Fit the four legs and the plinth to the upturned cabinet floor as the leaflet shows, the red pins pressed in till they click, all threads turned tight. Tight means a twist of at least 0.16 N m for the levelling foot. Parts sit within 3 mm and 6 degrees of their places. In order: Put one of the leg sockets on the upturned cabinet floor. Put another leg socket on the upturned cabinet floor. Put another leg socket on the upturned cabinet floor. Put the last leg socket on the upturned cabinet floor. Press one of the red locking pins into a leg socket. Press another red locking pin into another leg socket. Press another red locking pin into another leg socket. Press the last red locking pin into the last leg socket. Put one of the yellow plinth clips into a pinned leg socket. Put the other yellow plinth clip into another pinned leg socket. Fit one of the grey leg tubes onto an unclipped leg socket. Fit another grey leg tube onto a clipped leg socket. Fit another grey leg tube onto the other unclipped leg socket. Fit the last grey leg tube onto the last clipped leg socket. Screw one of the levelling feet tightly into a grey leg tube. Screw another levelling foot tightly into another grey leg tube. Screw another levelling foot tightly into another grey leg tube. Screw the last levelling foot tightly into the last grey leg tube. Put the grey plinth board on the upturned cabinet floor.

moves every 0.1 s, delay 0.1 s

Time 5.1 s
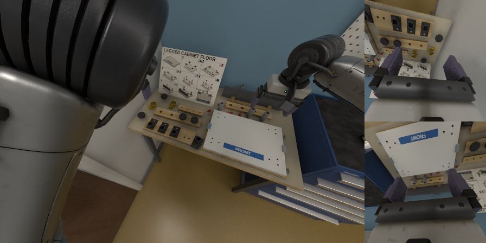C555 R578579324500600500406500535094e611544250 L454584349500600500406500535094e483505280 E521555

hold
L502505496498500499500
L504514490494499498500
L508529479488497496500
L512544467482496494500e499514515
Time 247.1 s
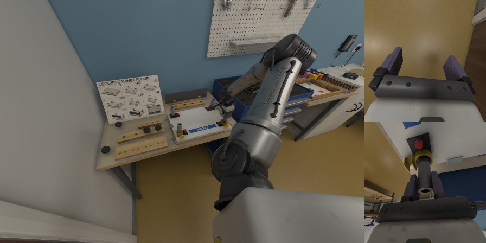C544 R576640403525596507474500597029e583533349 L513779133527584454404519477094e492663180 E415544

R500508500
R500509500
R500509500
R500510500
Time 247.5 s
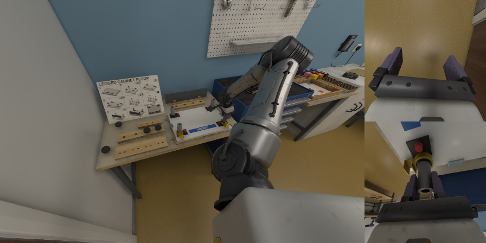C544 R576642403525596507474500597029e582534351 L513779132527584454404519477094e492663180 E415544

R500510500
R500511499
R500500499500500500500
hold
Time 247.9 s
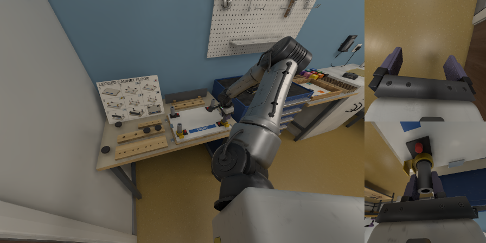C544 R576643403525596507474500597029e582535351 L513779133527584454404519477094e493663180 E415544

L500499499
hold
hold
hold
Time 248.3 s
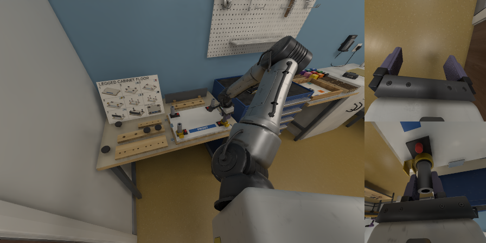C544 R576642403525596507474500597029e582534351 L513779133527584454404518477094e492663180 E415544

R500501500500500500530
hold
hold
hold
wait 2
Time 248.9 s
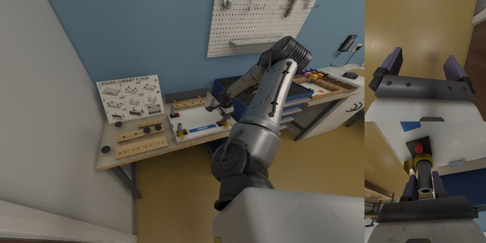C544 R576643403525596507474500597037e582535351 L513779132527584454404518477094e492663180 E415544

hold
hold
R500496500
R499489500
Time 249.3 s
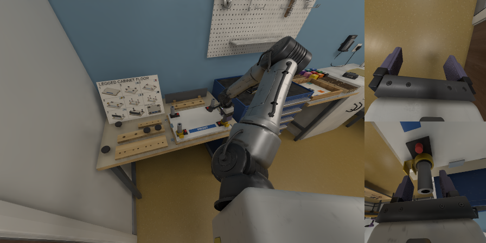C544 R576643403525596507474500597059e582535351 L513779132527584454404518477094e492663180 E415544

R493481499500499500500
R480473498499498501500
R464473496499496502500
R446484493498494503500
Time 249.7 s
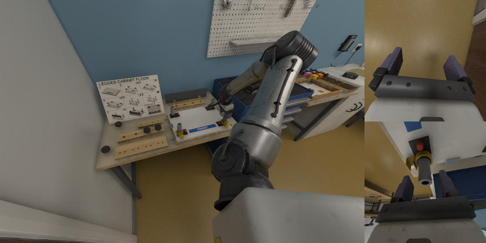C544 R572635402525597507473500596059e582530348 L514779132527584454404519477094e492663180 E415544

R435494492498492503500e483499510
R431500491498492503500e481505515
R431502491498492503500e479509518
R431503491498492504500
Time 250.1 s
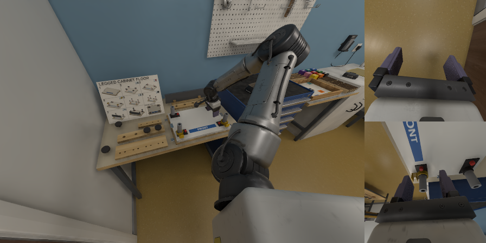C544 R543631398520598507462501592059e573529353 L513779132527584454404518477094e492663180 E415544

R431502491498492504500
R431502491498492504500
R431502491498491504500
R431502491498491504500
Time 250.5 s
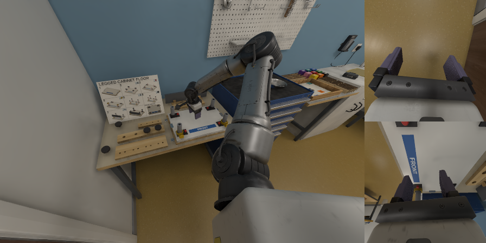C544 R517632395515599506452502588059e565534360 L513779132527584454404519477094e492663180 E415544

R431502491498492504500
R431502491498492503500e471541522
R430502490498492503500
R430502490498492504500
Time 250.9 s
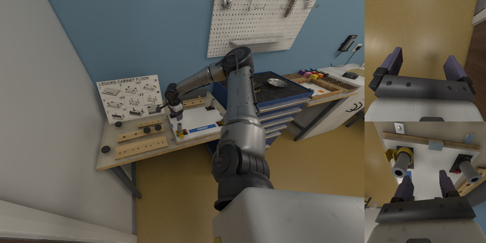C544 R488632391509599505442502581059e553548369 L513779133527584454404518477094e493663180 E415544

R431503491498492504500
R431505491498492504500
R436512491498492504500
R445524492498493503500
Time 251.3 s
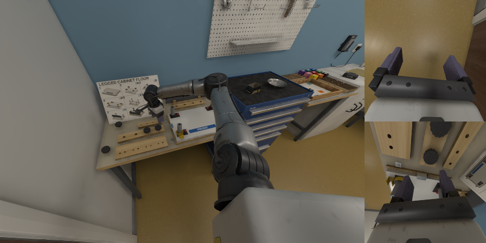C544 R458634388504600502432501574059e536576375 L514779133527584454404519477094e493663180 E415544

R459530494499495502500
R477527497500497501500
R492517500
R499508501
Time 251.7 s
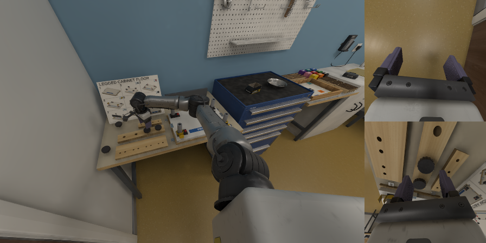C544 R440644385501600499427501568059e521597372 L513779132527584454404518477094e493663180 E415544

hold
hold
hold
R500505501
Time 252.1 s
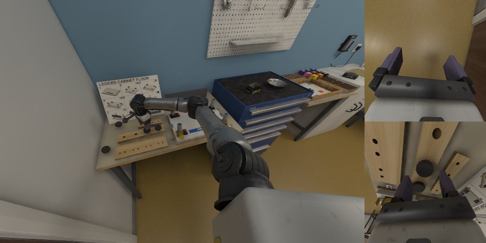C544 R440646385501600500427501568059e520598371 L513779132527584454404518477094e493663180 E415544

R500511501
R500516500
R500519499501500501500
R500520499
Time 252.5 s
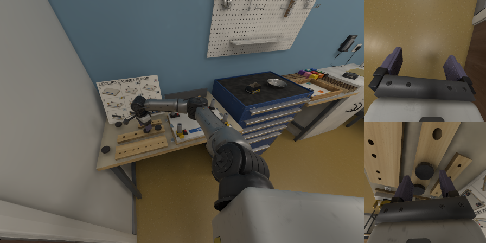C544 R440651385500600500427500568059e520600371 L513779132527584454404518477094e493663180 E415544

R500518500
R500512500
R500508500
hold
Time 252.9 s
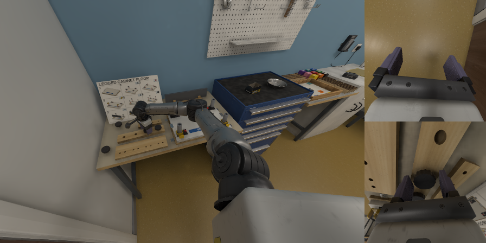C544 R440657385500600501427499568059e520602370 L513779132527584454404518477094e493663180 E415544

hold
R500500500
hold
R500500500500500500482
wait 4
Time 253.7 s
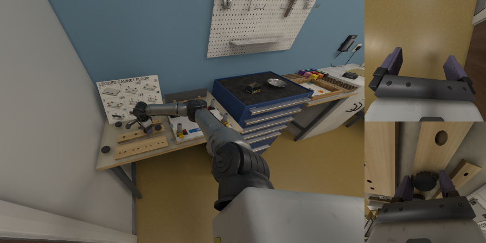C544 R440658385500600501427499568053e520602370 L513779132527584454404518477094e493663180 E415544

hold
R500499500
R500492500
R502483500500498500494
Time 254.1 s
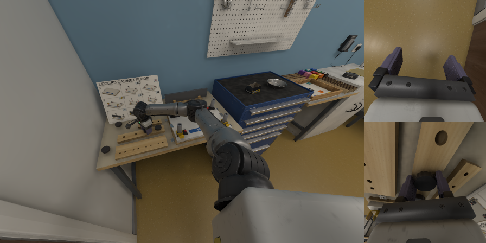C544 R440658385500600501427499568046e520602370 L513779132527584454404518477094e493663180 E415544

R509471500500491500500
R519464500500483500500
R534466499500471500500
R545472498500461500500
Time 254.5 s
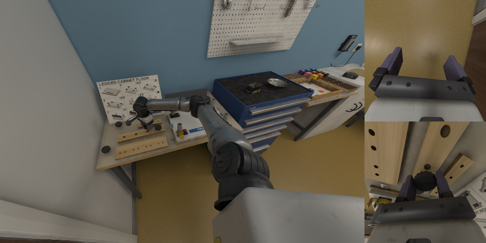C544 R444647385499600501419499558046e525595373 L513779132527584454404518477094e493663180 E415544

R551475497499456499500
R552476497499455499500e538421495
R552476497499454499500e536428488
R553476497499454500500e536439483
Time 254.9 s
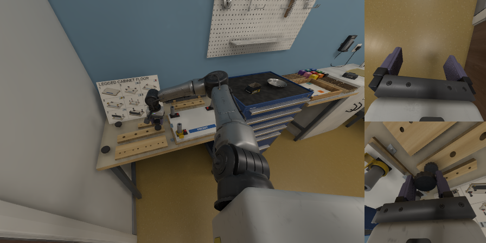C544 R464636384499600501400499501046e541565374 L514779132527584454404519477094e492663180 E415544

R552477498500456500500e535451481
R548479498500459499500
R536484498500468499500
R523490498499480500500
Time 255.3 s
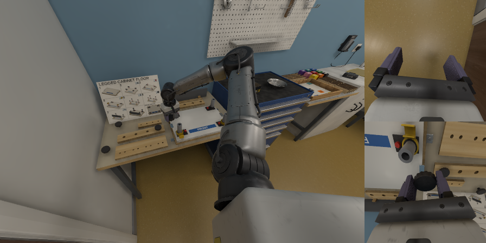C544 R487626382500600501423500436046e559541365 L514779132527584454404519477094e493663180 E415544

R511495499499490500500
hold
hold
hold
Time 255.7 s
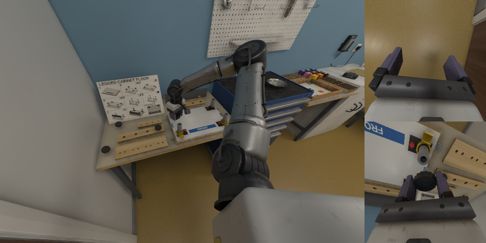C544 R491624382500600500432499427046e561539363 L513779132527584454404518477094e493663180 E415544

R502502499
R505504497
R508506493
R510508490501500500500
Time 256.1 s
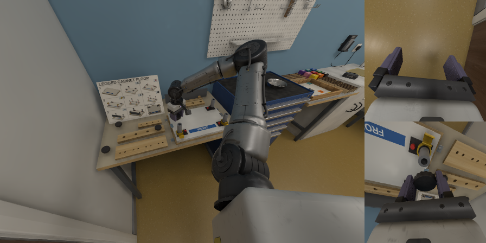C544 R493625381499600500432500427046e562539363 L513779132527584454404518477094e493663180 E415544

R509510491
R506509494
R503507497
R501505500
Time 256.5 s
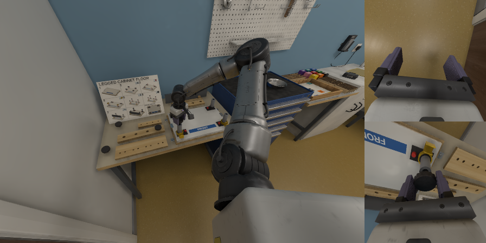C544 R496629378500600501432500427046e563538362 L513779132527584454404518477094e493663180 E415544

hold
hold
R500500500
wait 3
R500501499
R500503499
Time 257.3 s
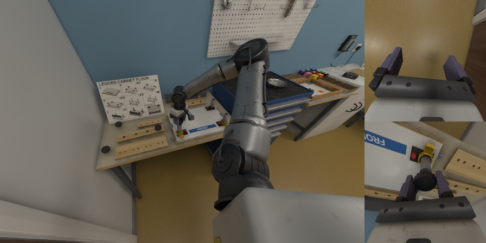C544 R496630378500600501432500427046e562538363 L513779132527584454404518477094e493663180 E415544

R500505500
R500505500
R500505500
R500506500
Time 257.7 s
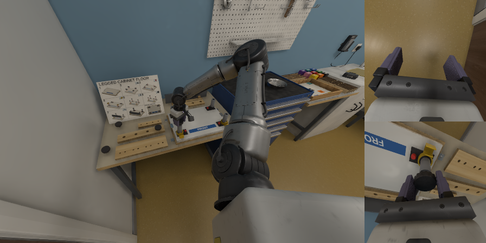C544 R496632378499600501432500427046e562539363 L513779132527584454404518477094e493663180 E415544

R500500500
hold
hold
R501500500
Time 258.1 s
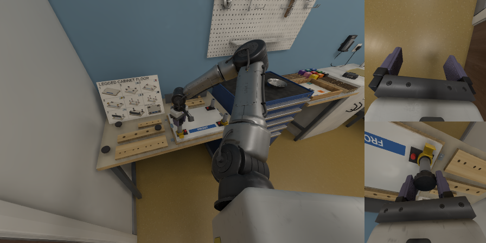C544 R496632378499600501432500427046e562539363 L514779132527584454404519477094e493663180 E415544

hold
L501500500
R501500500500503499500
R501500500500522500500
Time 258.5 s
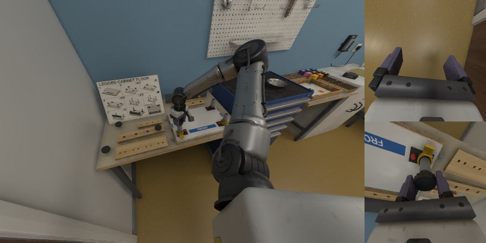C544 R496632378499600501431500428046e562539363 L514779132527584454404518477094e493663180 E415544

R501500500500545500500
R500500500499557500500
R500500500499560500500
R500500500500561500500
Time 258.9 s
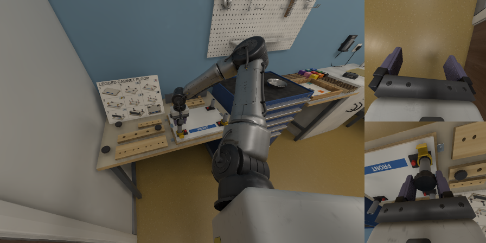C544 R496632378499600501401499483046e560537363 L514779133527584454404518477094e493663180 E415544

R501500500499561500500
R500500500499560500500
R500500500499560500500
R500501499500561500500
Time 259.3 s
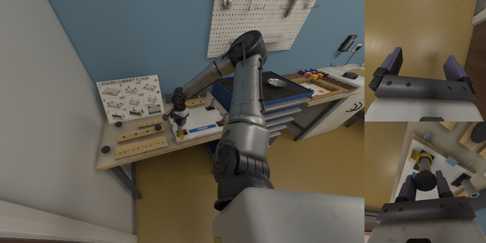C544 R496632378500600501432499574046e555532361 L514779133527584454404519477094e493663180 E415544

R500501499500560500500
R500500499500560501500
R500500500499561501500
R500500500499560501500
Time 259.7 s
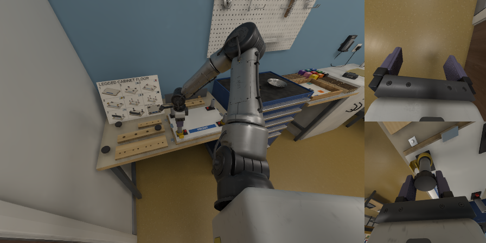C544 R496632378500600501503499600046e551528360 L514779133527584454404518477094e493663180 E415544

R500500500499560501500
R500500499500560501500
R499501499500560500500
R499501500499560500500
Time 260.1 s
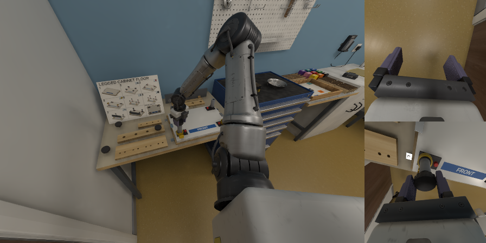C544 R496632378499600501579500561046e543522357 L514779133527584454404519477094e493663180 E415544

R500500500499560501500
R500500500500560501500
R499500500500560501500
R499501500500560500500
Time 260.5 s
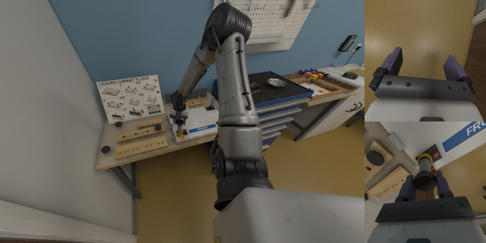C544 R496632378499600500597501477046e532516354 L514779132527584454404519477094e493663180 E415544

R499501500500560500500
R500500500500560500500
R500500500501560500500
R500500501500560500500
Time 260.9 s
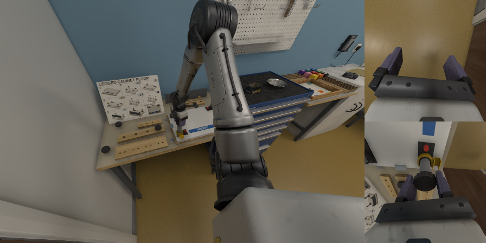C544 R496633378499600500544500410046e520513349 L514779132527584454404518477094e493663180 E415544

R500500501500557500500
R500500501501538500500e488499495
R500500500501515500500
hold
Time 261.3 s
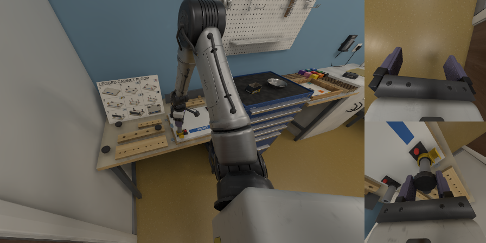C544 R496633378499600500478500402046e512512346 L514779132527584454404518477094e493663180 E415544

hold
R500500501500500500510
hold
hold
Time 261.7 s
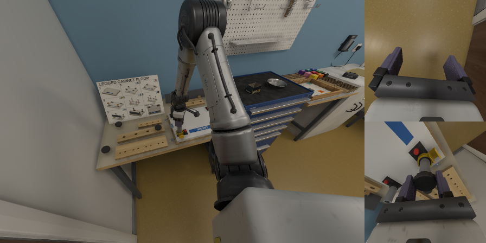C544 R496633378499600500478500402046e512513347 L514779132527584454404518477094e493663180 E415544

hold
hold
hold
R500500500500497500500
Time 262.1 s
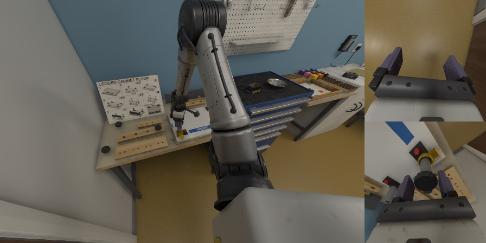C544 R496633378499600500478500402056e512513346 L514779132527584454404518477094e493663180 E415544

R500500500500478499500
R500500500500455499500
R500500500500443499500
R500500501500440500500
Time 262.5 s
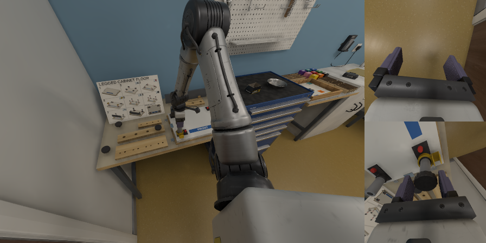C544 R496633378500600500521500402056e514513348 L514779132527584454404518477094e493663180 E415544

R500500501500440500500
R500500500500440500500
R500500500500440500500e528508511
R500501500500441500500
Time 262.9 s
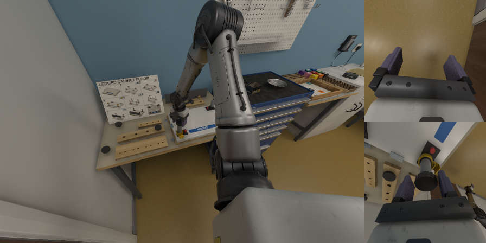C544 R496633378500600500594500465056e528515353 L514779132527584454404518477094e493663180 E415544

R500501500500441500500
R500500500500440500500
R500500500500440500500
R500500500500440500500
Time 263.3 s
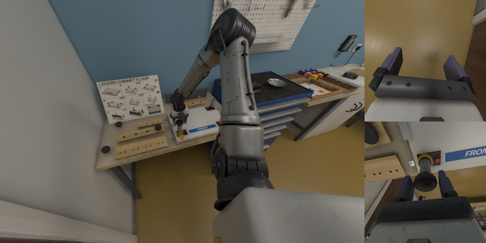C544 R496633378500600500591500541056e537519356 L514779132527584454404518477094e493663180 E415544

R500500500500441500500
R500500500500441500500
R500500500500440500500
R500500500500440500500
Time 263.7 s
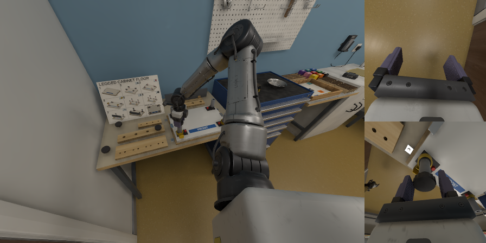C544 R496633378500600500516500599056e549527360 L514779132527584454404518477094e493663180 E415544

R500500500500440500500
R500500500500440500500
R500500500500440500500
R500500500500440500500
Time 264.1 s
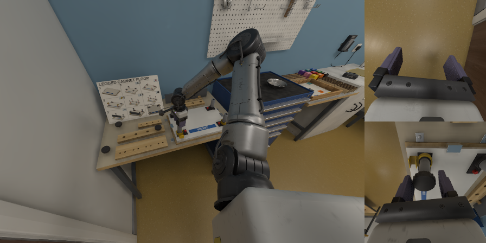C544 R496633378500600500443500582056e554532362 L514779132527584454404518477094e493663180 E415544

R500500500500440499500
R500501500500440499500
R500500500500439500500
R500500500500439500500
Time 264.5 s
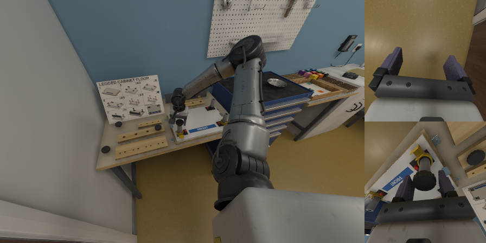C544 R496633378500600500400500496056e559537363 L514779132527584454404518477094e493663180 E415544

R500500500500440500500
R500500500500443500500
R500500500500462500500
R500500500500485500500
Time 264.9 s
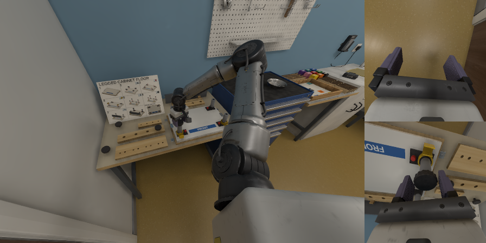C544 R496633378500600500428500431056e561539363 L514779132527584454404518477094e493663180 E415544

hold
R500500500
R500500500500500500486
hold
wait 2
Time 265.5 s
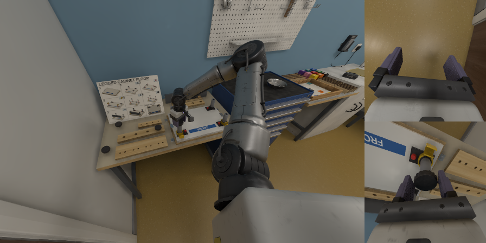C544 R496633378500600500432500426047e561540364 L514779132527584454404518477094e493663180 E415544

hold
hold
R500500500500503500493
R500500500500522500504
R500500500500545500500
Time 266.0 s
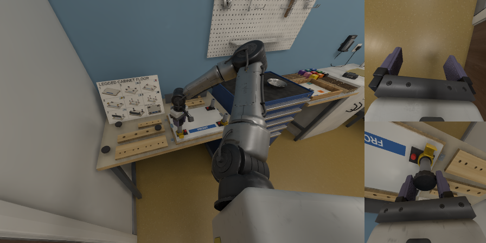C544 R496633378500600500431500427046e561540364 L514779132527584454404518477094e493663180 E415544

R500500500500558500500
R500500500500560500500
R500500500500560500500
R500500500500561500500
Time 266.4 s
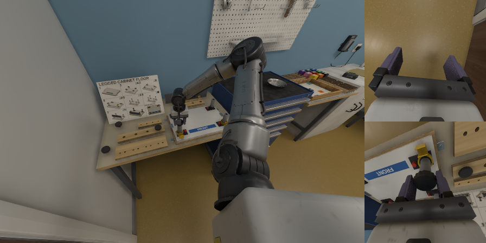C544 R496633378501600500400501505046e558536363 L514779132527584454404518477094e493663180 E415544

R500500500500561501500
R499500500501560501500
R499500500501560500500
R499500501501560500500
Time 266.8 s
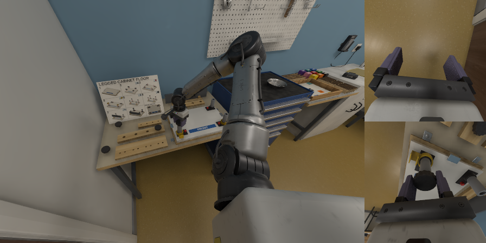C544 R496633378500600500432500574046e555533362 L514779132527584454404519477094e493663180 E415544

R499500501501560501500
R499500501501561501500
R499500501501561500500
R499500501501560500500
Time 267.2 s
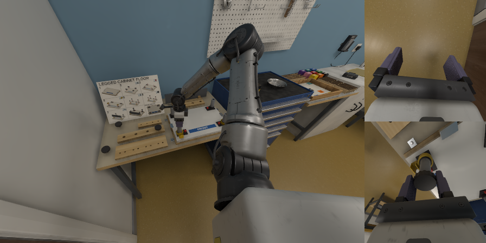C544 R496633378500600500525500597046e548526360 L514779132527584454404519477094e493663180 E415544

R500500502501560500500
R500501502501560500500
R500501502501560500500
R500501501501560500500
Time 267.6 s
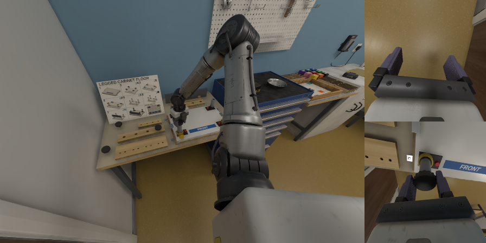C544 R496633378500600499586500552046e541522358 L514779132527584454404518477094e493663180 E415544

R501501501501561499500
R501501501501561499500
R501501501500560500500
R501501501500560500500
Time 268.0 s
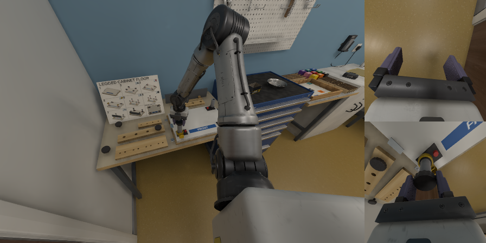C544 R496633378500600500594500466046e529517354 L514779132527584454404518477094e493663180 E415544

R501501500500560500500
R501501500501560499500e475496491
R500501500500560499500
R501501501500558500500
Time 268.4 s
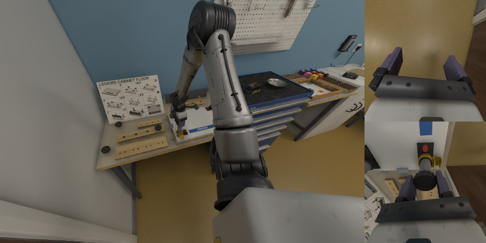C544 R496634378500600500523500403046e516514349 L514779132527584454404518477094e493663180 E415544

R501500500501538500500
R500500500501515500500
hold
hold
